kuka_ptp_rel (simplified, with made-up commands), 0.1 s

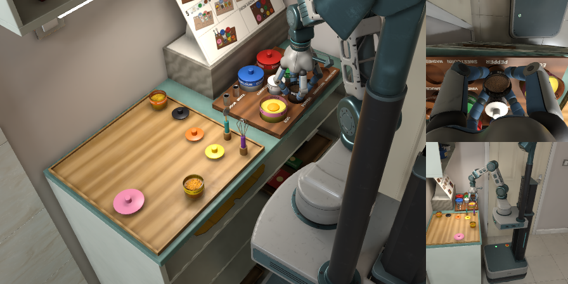R joints 94 -59 19 112 -1 49 -79, 342 -369 879, 0 1 -100, 71 70 1, 49, tips 0 -34 156, 34 0 157, 0 34 157, -34 0 156. Torso joints 557. Base. Camera -188 668 1838, 46 -53 -72, -80 -60 -7

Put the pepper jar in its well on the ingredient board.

PTP_REL {A1 -0.04, A2 0.06, A3 0.70, A4 0.25, A5 0.01, A6 -0.94, A7 -0.03}
GRIP(34.3)
